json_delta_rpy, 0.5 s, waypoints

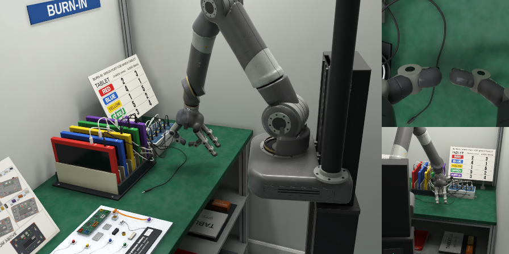R 441 -301 104, 19 -16 -97, -98 6 -20, 8, tips 0 -17 158, 30 125 157, 0 15 160, -30 124 158. Base. Camera 108 1139 854, 19 -89 -41, -98 -18 -6

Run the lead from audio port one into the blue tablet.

{"arm": {"position": {"x": 89.9, "y": 155.9, "z": -19.3}, "rotation": {"roll": 9.9, "pitch": 11.0, "yaw": -26.5}, "grip": 0.05, "thumb": {"thumb_x": 0.0, "thumb_y": -0.8, "thumb_z": 0.1}, "index": {"index_x": 0.0, "index_y": 0.0, "index_z": -0.1}, "middle": {"middle_x": 0.0, "middle_y": -0.3, "middle_z": 0.3}, "ring": {"ring_x": 0.0, "ring_y": 0.7, "ring_z": -0.4}}, "base": {"forward": 0.1, "left": -0.1, "turn_left": 0.0}}
